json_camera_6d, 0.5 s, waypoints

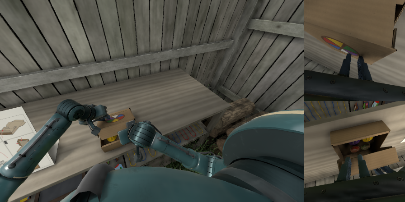R -110 142 509, -40 20 89, -86 26 -45, 18. L -241 89 567, 15 28 95, -91 40 3, 18. Base. Camera 1406, 0 -73 -69
{"right": {"position": [-0.110, 0.142, 0.509], "rotation": [0.323, 0.944, -0.067, -0.856, 0.261, -0.447], "gripper": 0.018}, "left": {"position": [-0.241, 0.089, 0.567], "rotation": [0.375, 0.871, -0.318, -0.914, 0.404, 0.028], "gripper": 0.018}, "base": [0.000, 0.000, 0.000]}

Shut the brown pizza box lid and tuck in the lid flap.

{"right": {"position": [-0.114, 0.157, 0.536], "rotation": [0.320, 0.945, -0.065, -0.857, 0.260, -0.446], "gripper": 0.018}, "left": {"position": [-0.237, 0.101, 0.570], "rotation": [0.380, 0.867, -0.322, -0.913, 0.408, 0.024], "gripper": 0.018}, "base": [0.000, 0.000, 0.000]}
